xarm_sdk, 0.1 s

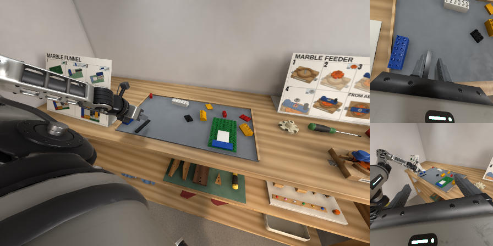R 370 -212 1134, 18 98 -10, 98 -18 1, 110. L 329 528 864, 62 18 -76, 28 -96 0, 30. Base. Head 43 40. Camera 102 57 1237, 56 52 -64, 68 -74 0
right.set_servo_cartesian([370.2, -212.2, 1134.0, 171.9, -84.5, 87.8])
right.set_gripper_position(850)
left.set_servo_cartesian([328.9, 527.5, 864.4, -180.0, -40.1, 16.0])
left.set_gripper_position(232)
base.move(0.0, 0.0, 0.0)
head.move(42.6, 40.2)

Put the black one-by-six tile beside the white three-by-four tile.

right.set_servo_cartesian([370.3, -212.1, 1133.7, 172.0, -84.5, 87.7])
left.set_servo_cartesian([326.9, 529.7, 857.4, -179.9, -40.0, 16.1])
base.move(-0.1, 0.0, 0.0)
head.move(42.5, 40.1)
